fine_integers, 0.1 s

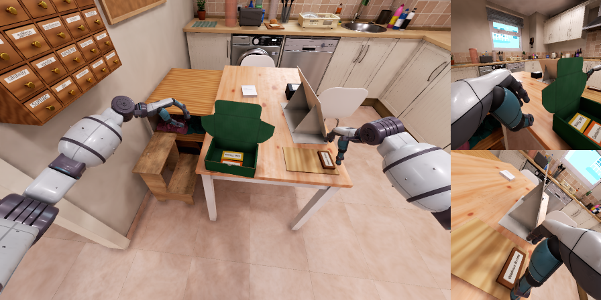R 774 -472 830, 0 -5 -100, 100 0 0, 119, tips 21 -13 152, 30 130 153, 6 131 155. L 837 255 920, 4 -64 -76, -84 39 -37, 30, tips 22 -33 153, 30 -83 155, 6 -83 154. Base. Head 4 48. Camera 202 6 1423, 67 5 -74, 7 -100 0
77377,-47181,83049,22004,21910,-515,11900,2118,-1326,15179,3016,12991,15314,589,13074,15470,83686,25496,92021,13149,-23586,8886,2993,2167,-3300,15314,2992,-8344,15467,573,-8322,15442,0,0,0,712,8367

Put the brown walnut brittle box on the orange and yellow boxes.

77244,-47078,80723,22119,21810,-526,11900,2122,-1338,15176,3012,12994,15312,593,13070,15490,83671,25487,91980,13149,-23585,8885,3032,2184,-3294,15317,2991,-8370,15484,576,-8328,15438,-3,-1,-2,729,8364
